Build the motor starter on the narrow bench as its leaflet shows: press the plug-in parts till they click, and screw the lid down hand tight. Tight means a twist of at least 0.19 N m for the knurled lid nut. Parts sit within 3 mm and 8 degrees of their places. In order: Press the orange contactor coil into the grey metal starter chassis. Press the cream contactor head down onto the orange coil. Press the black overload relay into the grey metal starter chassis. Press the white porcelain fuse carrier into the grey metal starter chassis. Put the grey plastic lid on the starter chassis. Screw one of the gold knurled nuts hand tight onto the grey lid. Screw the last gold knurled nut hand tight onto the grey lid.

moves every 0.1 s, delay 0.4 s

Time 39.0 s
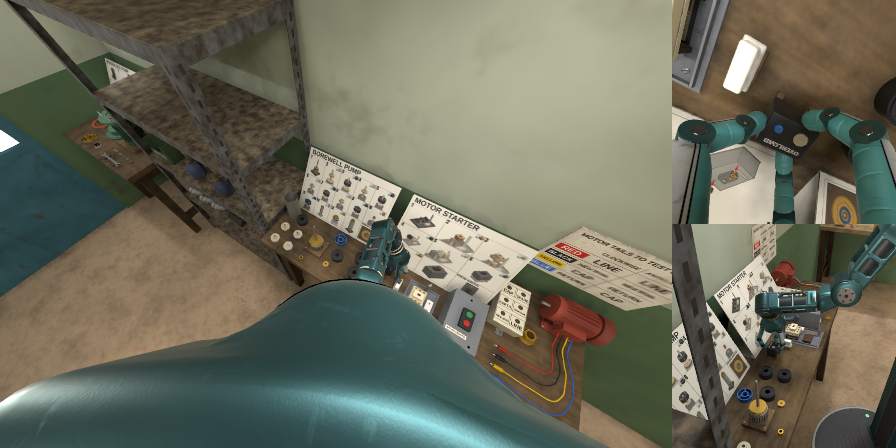C559 R556714328500600500416500555039t500473651i525514652m476514652e518637278

R515474455
R519488446500499500500
R521498442
R521501442499500500500
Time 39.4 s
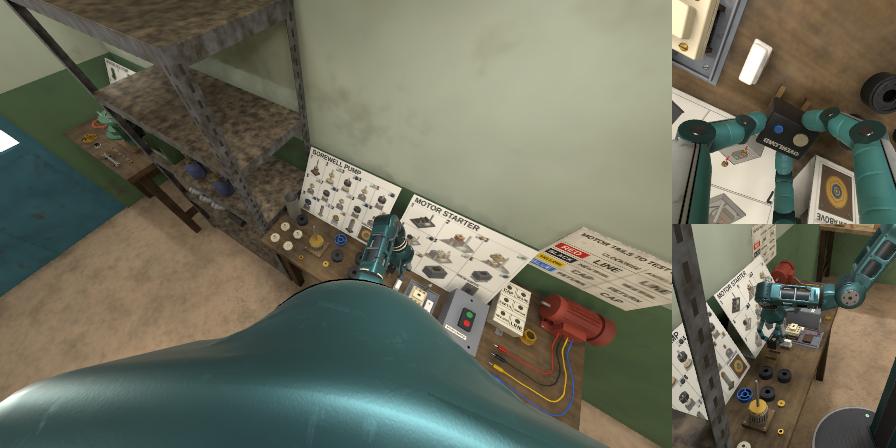C559 R557702326500600500416500554039t500473651i525514652m476514652e517639274

R518510448499501500500
R514526459499502500500
R508532474
R504526489
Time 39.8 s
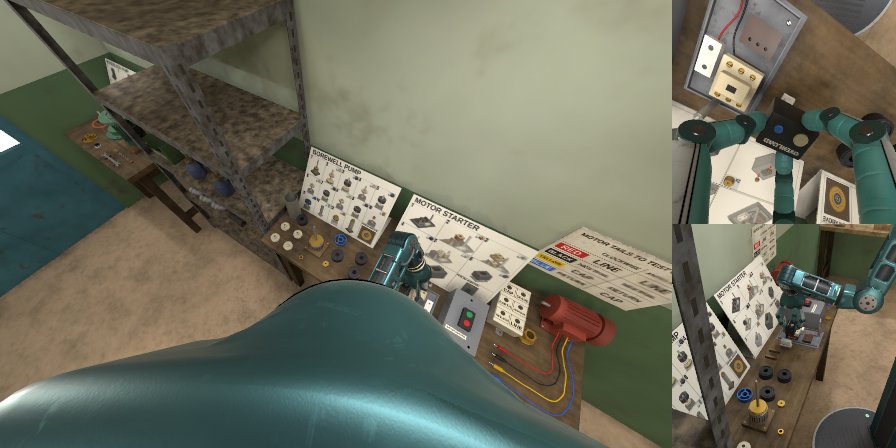C559 R564696304500600501415500553039t500473651i525514652m476514652e514644258

R501516498
R500507500
hold
hold
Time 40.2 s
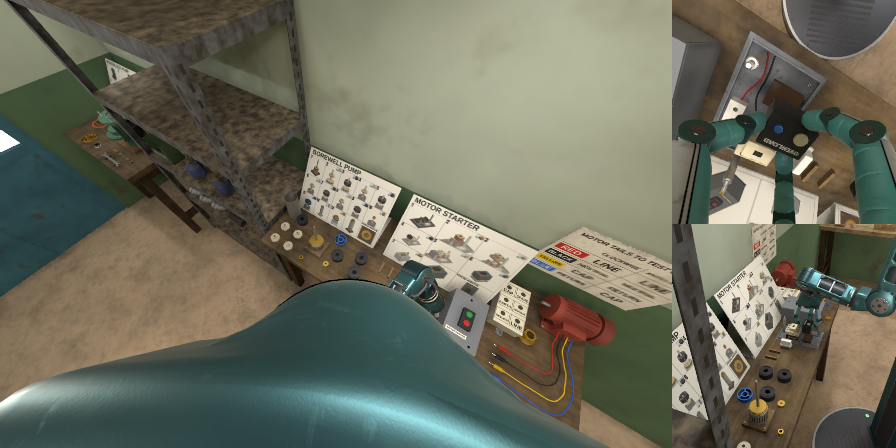C559 R571704286499600500416499554039t500473651i525514652m476514652e510646249

Ri473486486m527486485
R500500500501501500500i473486486m527486485
R501503500i473486486m527486485
R501504500i473486486m527486486
